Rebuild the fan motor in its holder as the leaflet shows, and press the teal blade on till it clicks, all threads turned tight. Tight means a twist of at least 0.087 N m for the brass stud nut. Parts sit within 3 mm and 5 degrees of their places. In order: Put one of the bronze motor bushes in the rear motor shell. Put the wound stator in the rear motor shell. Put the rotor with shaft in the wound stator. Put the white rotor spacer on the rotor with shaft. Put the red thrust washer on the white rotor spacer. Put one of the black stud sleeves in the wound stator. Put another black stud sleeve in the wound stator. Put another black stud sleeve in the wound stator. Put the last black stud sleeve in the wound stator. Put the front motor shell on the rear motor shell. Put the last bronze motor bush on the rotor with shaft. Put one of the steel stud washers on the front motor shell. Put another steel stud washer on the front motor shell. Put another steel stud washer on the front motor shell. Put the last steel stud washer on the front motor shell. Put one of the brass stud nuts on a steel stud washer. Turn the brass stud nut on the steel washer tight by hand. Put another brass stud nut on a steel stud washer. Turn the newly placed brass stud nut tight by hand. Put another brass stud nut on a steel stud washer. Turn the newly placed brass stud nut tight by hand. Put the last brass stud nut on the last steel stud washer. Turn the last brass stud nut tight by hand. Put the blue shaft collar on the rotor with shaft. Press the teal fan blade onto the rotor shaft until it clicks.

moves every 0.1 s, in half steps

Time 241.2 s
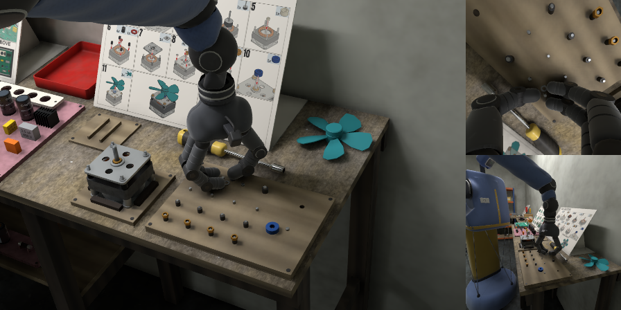C539 R485693478500600500405500470009t500484658i515515660m485515660e440555393

Rt500504500i500496500m500495500
Ri500496500m500495500
Rt500498500i500501500
Rt500500499i500499499m500501500
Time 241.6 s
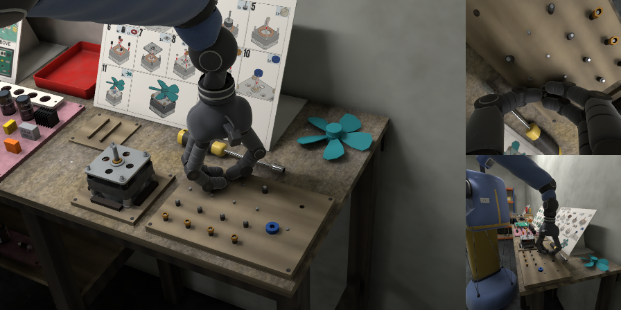C539 R485693478500600500405500470002t500486659i515513661m485509660e439555393

Rt500502498i500498498m500501499
Rt500503499i500497499m500500499
R497490501
R497484501
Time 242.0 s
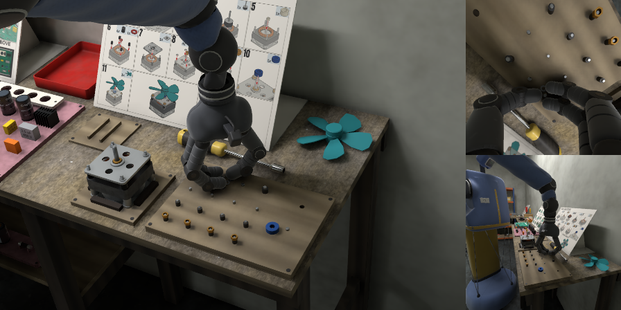C539 R485693478500600500405500470002t500486658i515513660m485509659e439555393

R499478502
R499476502
R499476502
R497478501
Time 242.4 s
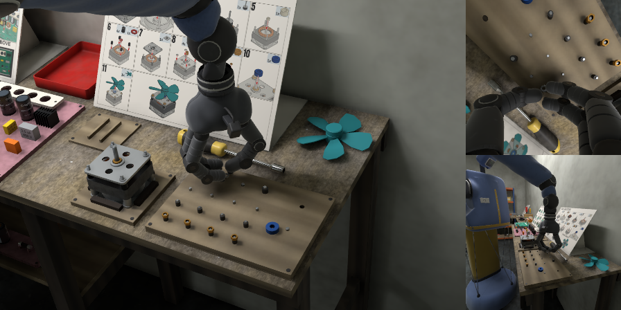C539 R485689478500600500405500470001t500487658i515513660m485509659e438552392

R497480501
R497484501
hold
hold
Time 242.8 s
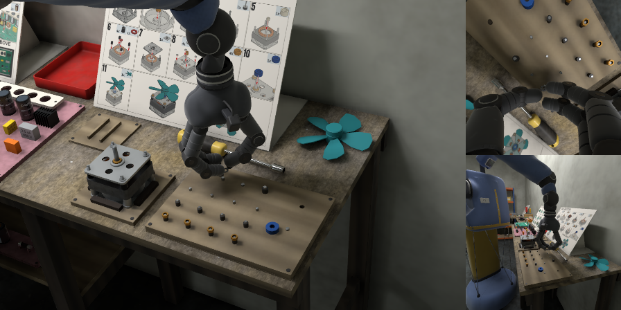C539 R485686478500600500405500470001t500487658i515513660m485509659e438551391

hold
R498484504
R496468503500498500500
R487450502500494500500
